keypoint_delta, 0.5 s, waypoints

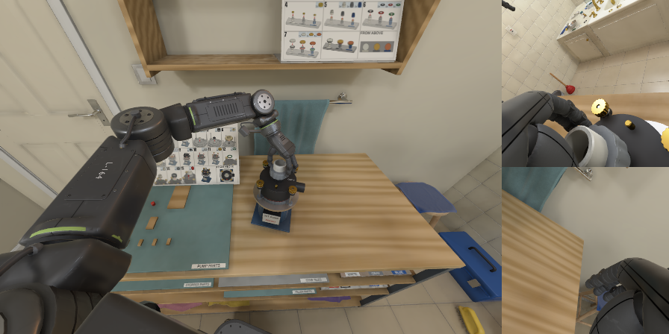R 478 233 146, 0 100 0, 31 0 95, 81, tips 13 -10 103, 18 89 104, 3 90 105, -11 90 102, -24 88 86. L 91 362 396, 1 100 -1, -78 1 63, 53, tips 13 -6 105, 20 -72 105, 5 -72 106, -9 -36 47, -18 -35 43. Base. Head 18 42. Camera 615, 0 67 74, 100 0 0

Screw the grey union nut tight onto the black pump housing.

R500500500 L500500500493501505508501493t500505500i500496500m500495500r500500500l500500500 B500500500
